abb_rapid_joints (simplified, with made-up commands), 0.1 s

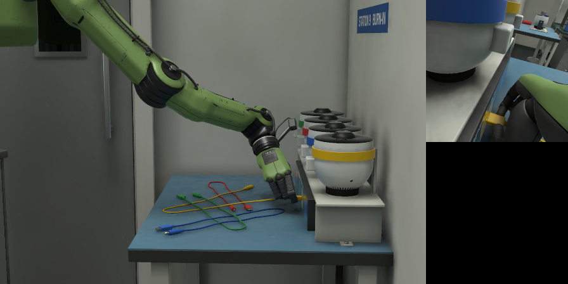R joints 12 41 50 -84 146, 322 -650 20, 16 -36 -92, -91 -42 0, 2, tips 16 35 106, 18 59 108, 6 45 62, -10 43 55. Torso joints 806. Base. Camera -1112 -1222 406, 86 48 -16, 48 -88 -1
MoveAbsJ [11.9,40.7,50.4,-84.2,146.1], v10, fine, tool0;
g_MoveTo 2.5;
Set_thumb [15.9,34.6,105.7];
Set_index [18.2,58.9,108.0];
Set_middle [6.5,45.3,62.5];
Set_ring [-10.0,43.1,55.5];
Set_torso [805.8];
Set_base [0.0,0.0,0.0];

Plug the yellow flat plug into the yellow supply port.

MoveAbsJ [11.3,40.8,51.6,-84.8,146.2], v50, fine, tool0;
g_MoveTo 0.0;
Set_thumb [21.5,58.4,89.9];
Set_index [24.2,35.4,90.8];
Set_middle [6.5,44.6,62.5];
Set_ring [-10.0,42.8,55.7];
